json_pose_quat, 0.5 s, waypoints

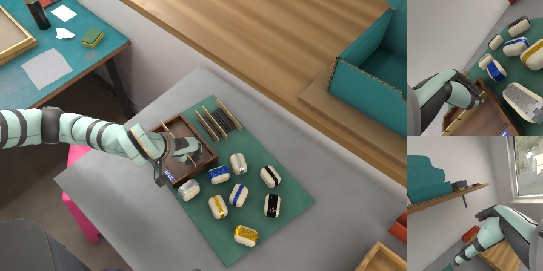R 452 -254 400, 69 56 -45, 67 -73 12, 81, tips 13 -10 103, 18 89 104, 3 90 105. L 541 128 49, 9 4 -100, -99 -13 -9, 3, tips 12 -31 104, 16 -46 105, 4 -47 105. Base. Camera 406 -331 863, 20 52 -83, 90 -43 -6
{"right": {"position": [0.452, -0.254, 0.400], "rotation": [0.141, -0.782, -0.338, -0.505], "gripper": 0.081, "thumb": [0.013, -0.010, 0.103], "index": [0.018, 0.089, 0.104], "middle": [0.003, 0.090, 0.105]}, "left": {"position": [0.541, 0.128, 0.049], "rotation": [0.044, -0.752, 0.657, -0.021], "gripper": 0.003, "thumb": [0.012, -0.031, 0.104], "index": [0.016, -0.046, 0.105], "middle": [0.004, -0.047, 0.105]}, "base": [0.000, 0.000, 0.000]}

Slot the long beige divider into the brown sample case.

{"right": {"position": [0.451, -0.254, 0.400], "rotation": [0.140, -0.782, -0.338, -0.505]}, "left": {"position": [0.540, 0.130, 0.055], "rotation": [0.042, -0.752, 0.657, -0.019], "gripper": 0.007, "thumb": [0.012, -0.030, 0.104], "index": [0.017, -0.050, 0.106], "middle": [0.003, -0.049, 0.105]}}
